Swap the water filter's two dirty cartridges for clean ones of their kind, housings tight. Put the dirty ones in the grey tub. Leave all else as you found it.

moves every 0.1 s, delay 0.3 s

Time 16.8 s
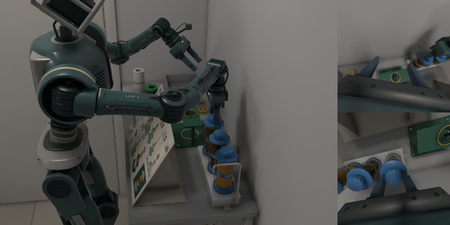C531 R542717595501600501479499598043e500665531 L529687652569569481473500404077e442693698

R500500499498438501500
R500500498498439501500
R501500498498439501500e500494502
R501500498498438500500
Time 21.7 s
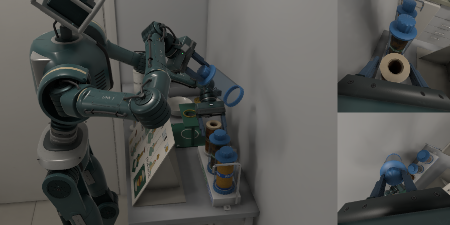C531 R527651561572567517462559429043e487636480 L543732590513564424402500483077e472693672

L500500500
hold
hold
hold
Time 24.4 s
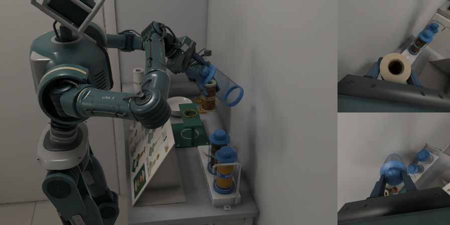C531 R527651561572567517462559429043e487636480 L544708636550564441423500436056e450679702

L495506560500482500500
L496506562501481500500
L496507561501481500500
L495508561500481500500
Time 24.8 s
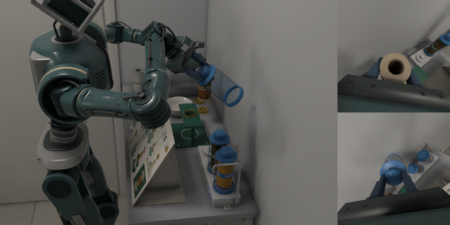C531 R527651561572567517462559429043e487636480 L542710662563564456443499418056e437672710

L494509562500481500500
L494510562500480500500
L494510562500480501500
L493511561500480501500
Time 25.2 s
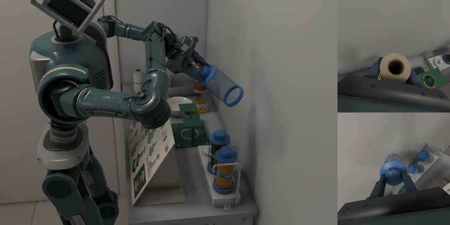C531 R527651561572567517462559429043e487636480 L540712687572564475467500406056e427666713

L493511558501481500500
L493511555501481500500
L495508545500485500500
L496506531500489500500
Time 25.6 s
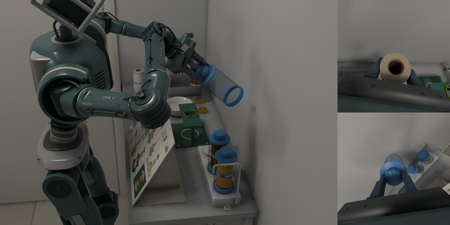C531 R527651561572567517462559429043e487636480 L538717712576564495495499400056e423662714

L498503517
hold
hold
hold
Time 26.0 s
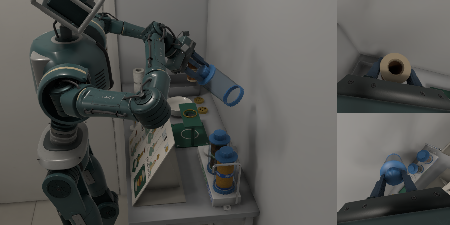C531 R527651561572567517462559429043e487636480 L535720731576564512517499401056e423663714

hold
hold
L499497511500495500500
L497494524500490500500
L497492537501489500500
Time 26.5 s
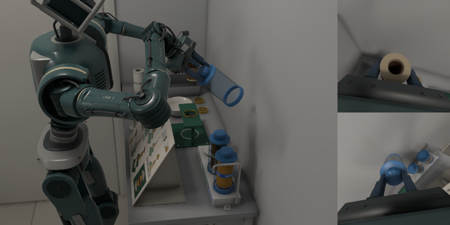C531 R527651561572567517462559429043e487636480 L535721733575564514518500402056e423663714

L498494543501490500500
L496505539500489500500
L493520530500489500500
L493537519500490500500
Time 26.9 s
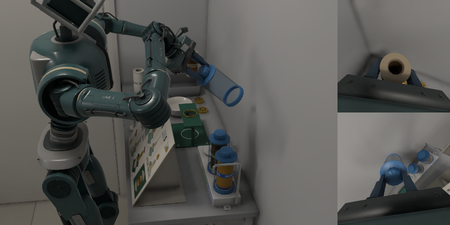C531 R527651561572567517462559429043e487636480 L534718744573564523530500405056e423663714

L494548511500492500500e512521494
R500500500 L497548504e514521493
L499542501
L499529500
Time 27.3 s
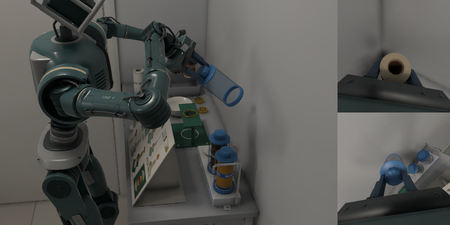C531 R527651561572567517462559429043e487636480 L531729755569564533544499410056e426668713

L499518500
L500507500
hold
hold
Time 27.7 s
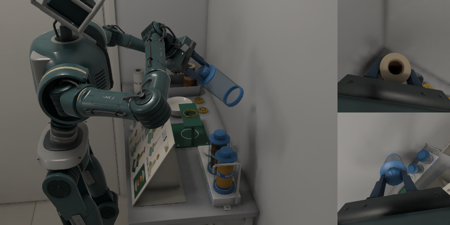C531 R527651561572567517462559429043e487636480 L531744756568564535546500411056e431676710

L500501501500500500500
hold
hold
hold
L500500500
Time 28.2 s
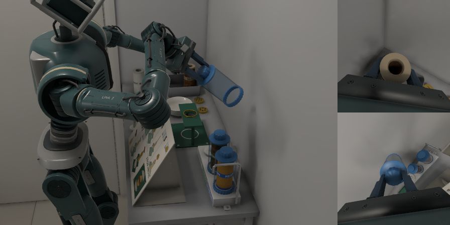C531 R527651561572567517462559429043e487636480 L531744756568564535546500411056e432677709

hold
hold
hold
L500500500500500500521
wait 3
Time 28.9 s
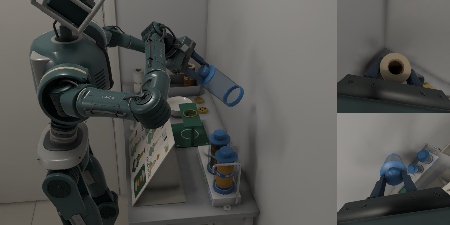C531 R527651561572567517462559429043e487636480 L531744756568564535546500411056e432677709

hold
L498495499
L495488497
L491474495500500501500
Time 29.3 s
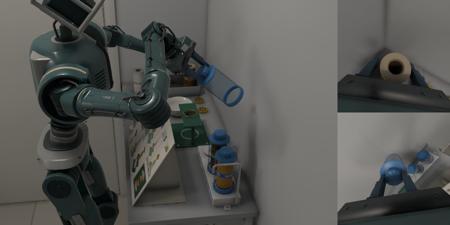C531 R527651561572567517462559429043e487636480 L531744756568564535546500411077e432677709

L487461493500501501500
L480454492502505502500
L472455489505509503500
L466460487507513504500
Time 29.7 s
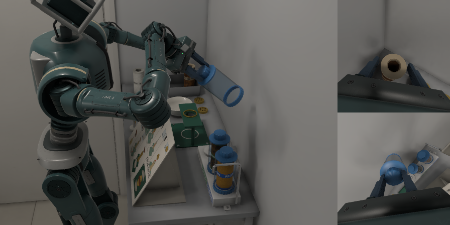C531 R527651561572567517462559429043e487636480 L529737755568564535546500411077e428673711

L462462487508515504500
L456468487508514504500
L451476488507511503500
L448486489505506501500
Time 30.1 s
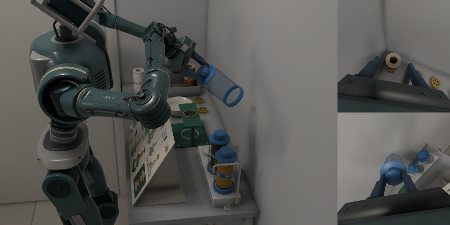C531 R527651561572567517462559429043e487636480 L517719750570565531533509406077e415654715

L447495492
L446504493500499499505
L445510496499496498500
L447515496498492497500
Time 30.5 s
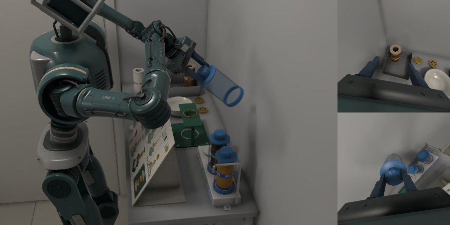C531 R527651561572567517462559429043e487636480 L497710745571564528521519404077e401633711

L449519496497489497500
L451524494494485497500
L455528493491481497500
L465527492490480497500
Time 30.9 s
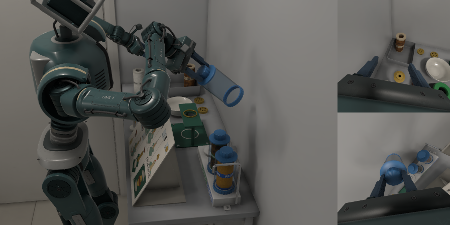C531 R527651561572567517462559429043e487636480 L475714743571562533529517406082e380637705

L476524493491481497500
L488516495494487498500
L495508498497494499500
L499502500
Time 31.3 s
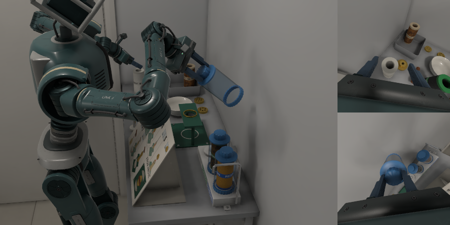C531 R527651561572567517462559429043e487636480 L458725740564563543553504415082e362653693

hold
hold
hold
hold
hold
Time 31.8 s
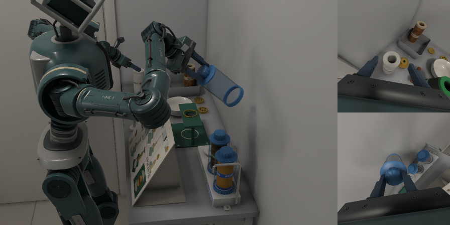C531 R527651561572567517462559429043e487636480 L456728739561564546560500420082e359661689

L504508504
L509519509
L516530514
L518535516
L516531514e519532506
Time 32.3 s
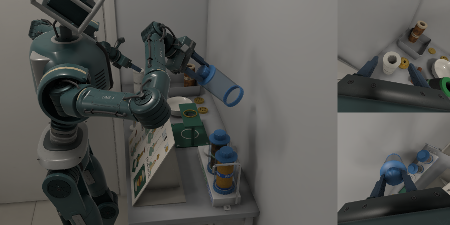C531 R527651561572567517462559429043e487636480 L457730740561564546560500420082e360662690

L511522509e512527500
L505512504
hold
hold
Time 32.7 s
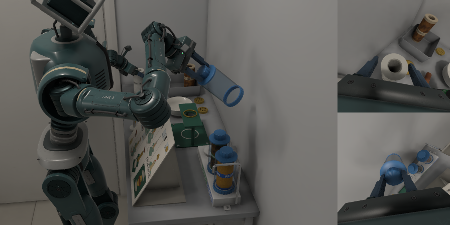C531 R527651561572567517462559429043e487636480 L464743747561564546560500420082e368674694

hold
L500500500500500500467
hold
hold
hold
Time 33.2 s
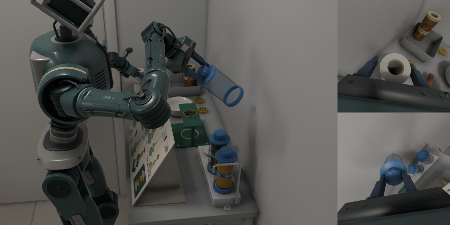C531 R527651561572567517462559429043e487636480 L464745747561564546560500420082e369678694

hold
hold
L500493500
L501483500
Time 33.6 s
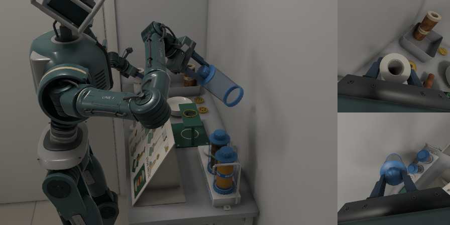C531 R527651561572567517462559429043e487636480 L465746747561564546560500420057e369678694

L507473494500503500490
L517469486500507500500
L529469477500511500500
L537472470500514500500
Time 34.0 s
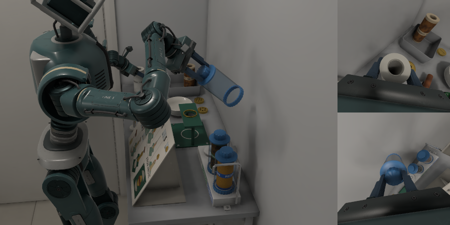C531 R527651561572567517462559429043e487636480 L465742747561564546560500420056e369675694

L542474466500517500500
L542475464500517500500
L540477460500517500500
L536479457500517500500
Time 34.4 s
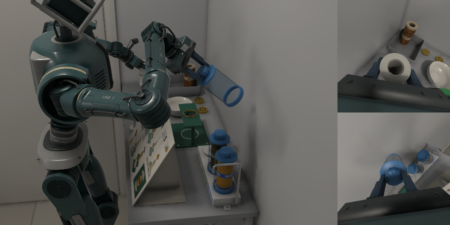C531 R527651561572567517462559429043e487636480 L475730739567564537548500412056e372666700

L534481453500518500500
L531483450500518499500
L529485448500518499500
L527486447500517500500
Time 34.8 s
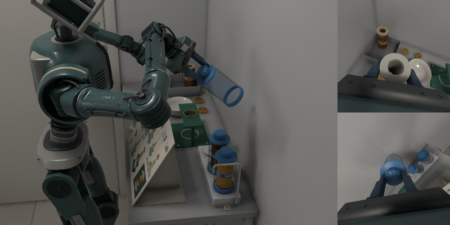C531 R527651561572567517462559429043e487636480 L492720723574565519525500403056e382658707

L525488446499517500500
L524489445499517500500
L522489445500517500500
L521490445500516500500
